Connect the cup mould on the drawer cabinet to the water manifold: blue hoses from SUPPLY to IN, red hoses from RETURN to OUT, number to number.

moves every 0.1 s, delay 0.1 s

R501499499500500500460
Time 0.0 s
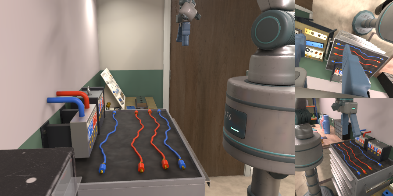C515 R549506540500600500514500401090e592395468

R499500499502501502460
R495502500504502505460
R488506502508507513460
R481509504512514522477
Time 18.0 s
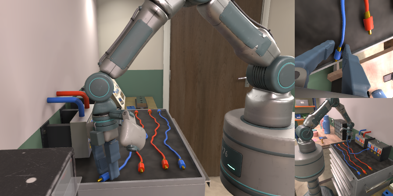C515 R476594390511599492579486441028e534463416

R501500501
hold
R501499501
hold
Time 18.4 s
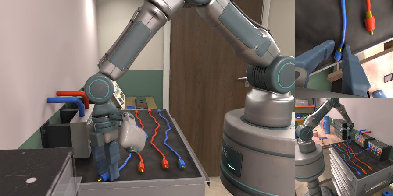C515 R476595391511599492579486441028e533463416

R501498501500500500485
R501499501
hold
hold
R501499500500500500493
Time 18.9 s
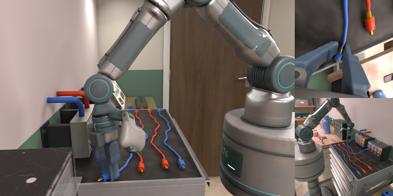C515 R476595391511599492579486441017e533463416

hold
R501497501
R501492501500502500500
R501484504500505501500
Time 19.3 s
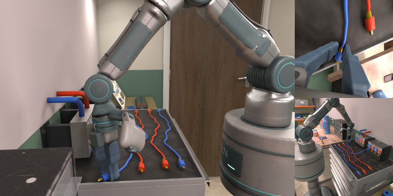C515 R476594391511599492579486440017e534463416

R501475512502516502500
R500469522504527503500
R499474532506535504500
R498483539508537503500
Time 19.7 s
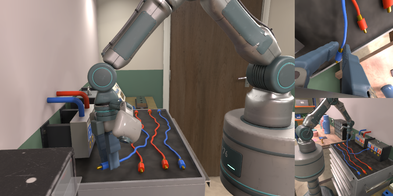C515 R476585396506600493560491421017e540455421

R496494542508537502500
R493501541508534501500
R492505530506524501500
R491506517504513501500
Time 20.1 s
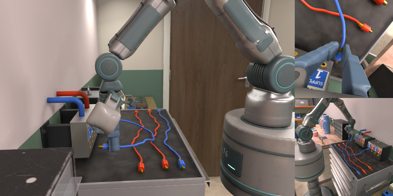C515 R474583413502600501514501401017e540454426

R495503507
hold
R501498500
hold
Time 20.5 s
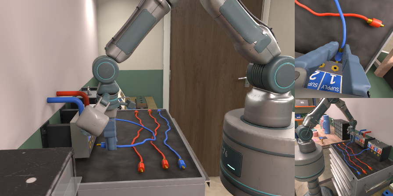C515 R472584416502600504508504400017e539455426

hold
hold
R498498500500500499500
R495498500500499498500
R492498500500499497500
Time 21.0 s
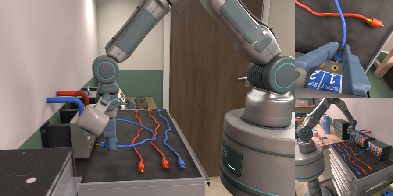C515 R470584415503600504508503400017e538456426

R490498500500499498500
R489498500
R489498500
R489498499
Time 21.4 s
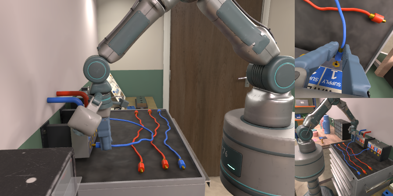C515 R466584415505600504509503400017e535459426

R489499499
R486499499
R485498499
R484498499
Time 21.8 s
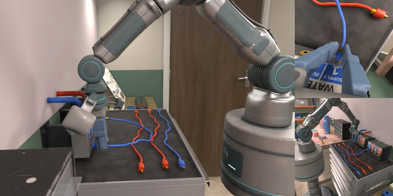C515 R464584415507600504509504400017e532462426

R483498499
R483498499
hold
hold
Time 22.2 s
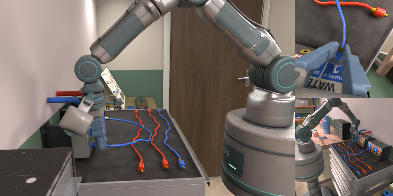C515 R463584415508600504508504400017e531463426

hold
R491499499
R495499500
R499499500
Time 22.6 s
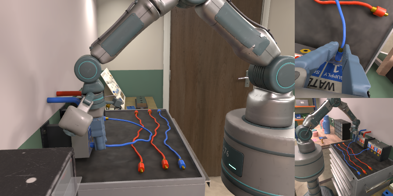C515 R463584415507600504509503400017e532462426

R501499500
hold
hold
R501499500500499501511
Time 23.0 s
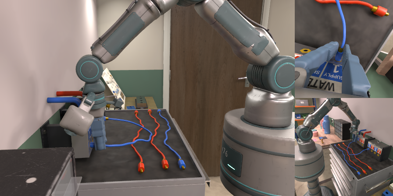C515 R463584415506600504509503400017e533461426

hold
hold
hold
R502499501
R502497501
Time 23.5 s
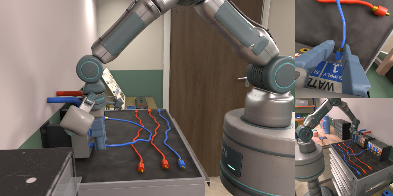C515 R463584415505600504510503401028e533460426

R503493500500499500500
R506488498499495500500
R510483496498489500500
R516483495497480500500
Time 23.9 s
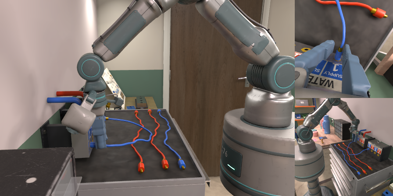C515 R465580414505600503517502401028e536457426

R522485494497471500500
R526490493496465500500
R528494493496463499500
R529498494495462497500
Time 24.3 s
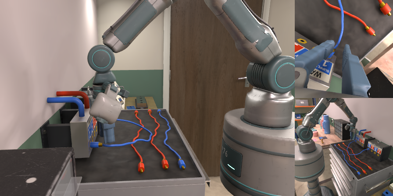C515 R473576412504600500554498416028e544450426

R530501494496461497500
R530504494496461497500
R530506494497461496500
R529508496497463495500
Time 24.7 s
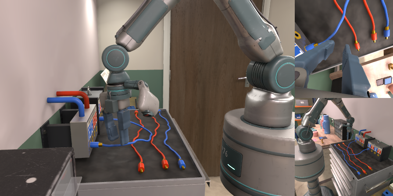C515 R485577409508600498590492457028e548447426

R527510497498465496500
R523511497499472497500
R518511497499480498500
R511509499499489498500
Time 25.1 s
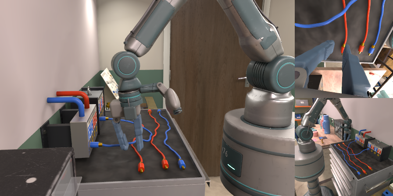C515 R495582407513599501599487501028e548447423

R506506501500496499500
R503503501
hold
hold
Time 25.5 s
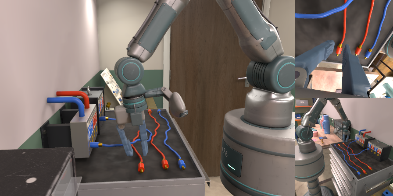C515 R497585407514599501599486507028e547448423

hold
R502502499
R503507498
R504512498
R503514499
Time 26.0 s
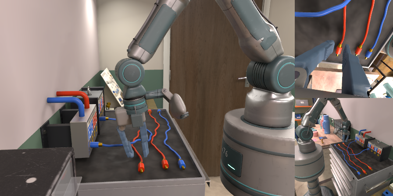C515 R497587406514599501599486507028e546449422

R503514500
R503513501
R503510501
R501507501
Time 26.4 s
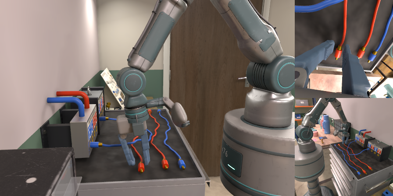C515 R498593406514599501599486507028e543452421

R500504500
hold
hold
hold
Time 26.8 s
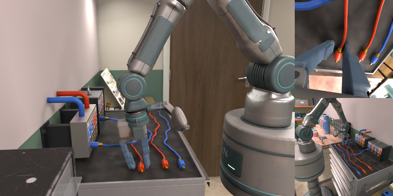C515 R498595406514599501599486507028e542453420

R501499501500500500485
hold
hold
hold
R501499501500500500492
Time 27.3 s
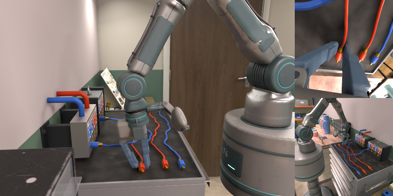C515 R498595406514599501599486507017e542453420

hold
R501497500
R501495500500500500504
R500490502500502501500
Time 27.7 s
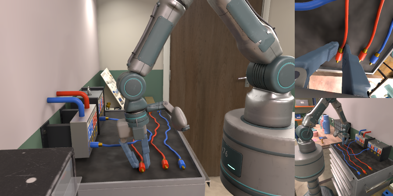C515 R498594406514599501599486507017e542453420

R498484504500505501500
R494479508500511502500
R490477513500519503500
R486479518500527504500
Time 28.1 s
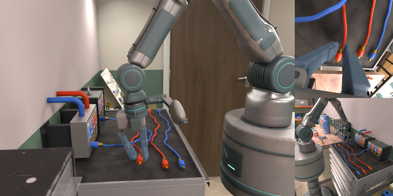C515 R496587408512599499599488492017e546449424

R483482522501532505500
R480486524502534505500
R479488525503535505500
R479491526504535505500
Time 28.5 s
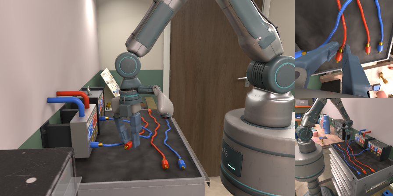C515 R488581418505600498584495447017e548446430

R479494527505535505500
R478496526505535504500
R477498526505536504500
R478501525505534503500
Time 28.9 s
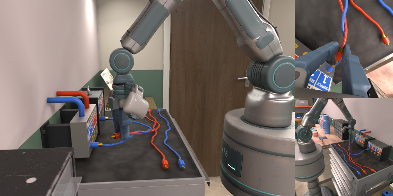C515 R478580429499600503548503412017e546448434

R479503524505532502500
R480505521505526502500
R482507515504519501500
R487507509502511501500
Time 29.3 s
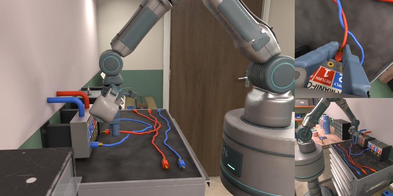C515 R469583438501600510509510401017e539453436

R492506504501505501500
hold
R500500500
hold
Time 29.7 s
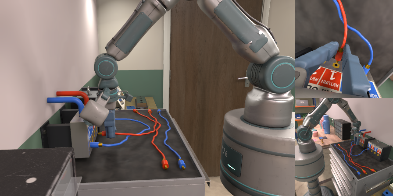C515 R468584439500599510507510401017e537455436

hold
hold
hold
R501499499
hold
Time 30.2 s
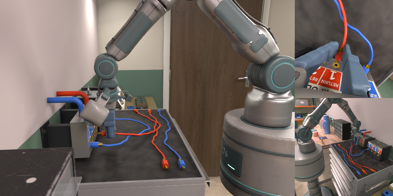C515 R467584439500599510507510401017e537455436

hold
hold
hold
R500498500500499500490
R498498500
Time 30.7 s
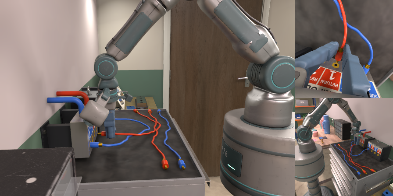C515 R467584438500599510508510401017e537455436

R496498501
R495499501501499500500
R493499500
R492498499
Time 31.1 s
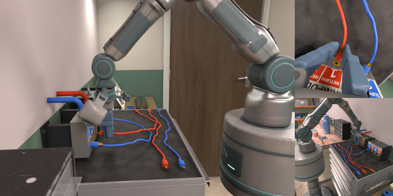C515 R465584439500599511509511401016e536456436

R492498499
R490498498499500501500
R488498498
R487498498
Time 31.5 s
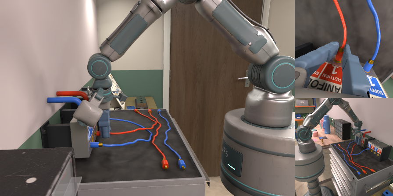C515 R462584438501599511508510401016e534458436

R486498498
R485498498
hold
hold
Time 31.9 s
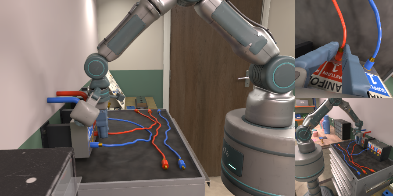C515 R461584438502599511508511401017e533460436

hold
R493498499
R497498500
R500498500
R502499500
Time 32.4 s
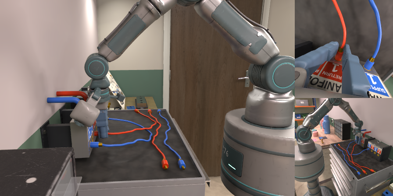C515 R461584438501599511508510401017e534459436

hold
R502498500
hold
hold
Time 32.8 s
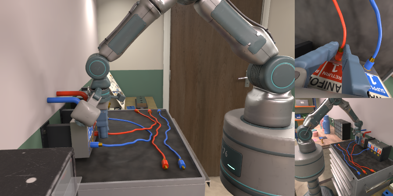C515 R461584438500599510508510401017e534458436

hold
R502498500500499501511
hold
hold
R502498500500500500500
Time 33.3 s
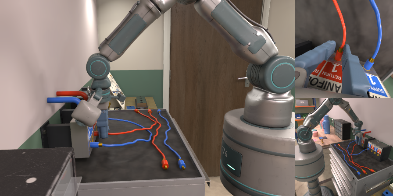C515 R461584438499599510509510401028e535458436

hold
R503495501
R507491502
R514484508500502502500
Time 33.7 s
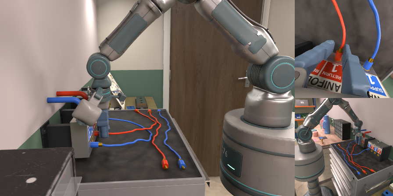C515 R462583438499599510509510401028e536457436

R520478518500504505500
R525476536499509508500
R526480548497513511500
R524488555496518512500
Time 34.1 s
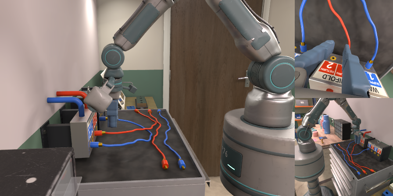C515 R472574453488599508494508400028e548446442

R521492559495520512500
R519496562495522510500
R519498564495522508500
R518500564495523505500
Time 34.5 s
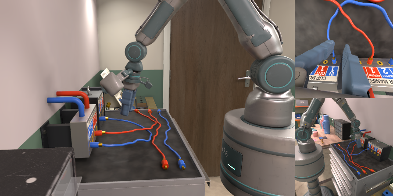C515 R480573479476597506463497407028e557441454

R517502564494523503500
R516505564494522501500
R515506564494522500500
R513507564493522498500
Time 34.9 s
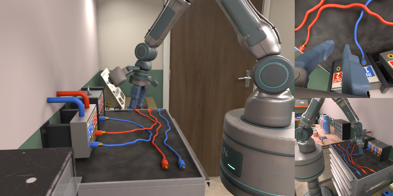C515 R487575505477597504436488424028e559443468

R511509563492522497500
R509511561492521496500
R506511556493518495500
R502512547494513495500
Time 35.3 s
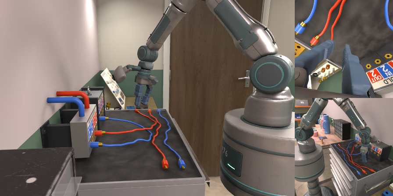C515 R490579527482598498418484445028e556451484

R498511536495508495500
R495509521497504496500
R494505508499501497500
R497502501
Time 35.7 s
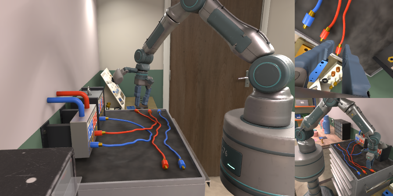C515 R488584538488599493413486452028e551460492

R499499499500500500500
R501498499
R501499499500500500500
R501500499
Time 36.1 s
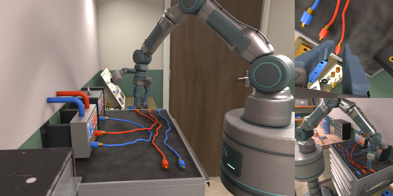C515 R488584538488599493413486452028e551461492

R500504500
R500508501500501500500
R499513501
R499514501
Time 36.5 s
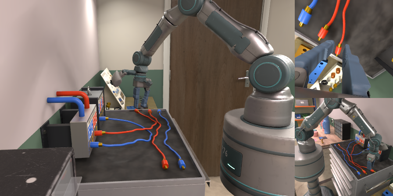C515 R487589539488599493413487453028e549463493

R499514499
R500513499
R500510499
R501506499
